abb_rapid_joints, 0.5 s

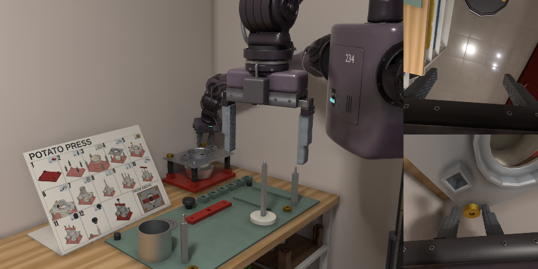R joints 32 83 -53 52 -50 -10 131, 364 -801 123, 13 -42 -90, 96 29 0, 36. L joints 167 51 -144 123 -82 41 -165, 377 277 423, 0 0 -100, -78 62 0, 110. Torso joints 865. Base. Camera 530 888 615, -9 -96 -26, -100 10 -1
T_ROB_R: MoveAbsJ [32.2,83.0,-53.2,52.0,-50.1,-9.6,130.8], vmax, fine, tool0;
T_ROB_R: g_MoveTo 36.4;
T_ROB_L: MoveAbsJ [167.2,50.9,-143.6,122.8,-81.7,41.4,-165.2], vmax, fine, tool0;
T_ROB_L: g_MoveTo 110.0;
Set_torso [864.9];
Set_base [0.0,0.0,0.0];

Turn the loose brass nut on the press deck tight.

T_ROB_R: MoveAbsJ [25.7,86.4,-57.8,45.4,-36.2,23.9,85.3], vmax, fine, tool0;
T_ROB_R: g_MoveTo 20.4;
T_ROB_L: MoveAbsJ [167.0,50.8,-143.6,122.6,-81.5,41.4,-165.3], vmax, fine, tool0;
Set_base [-0.1,0.0,0.0];
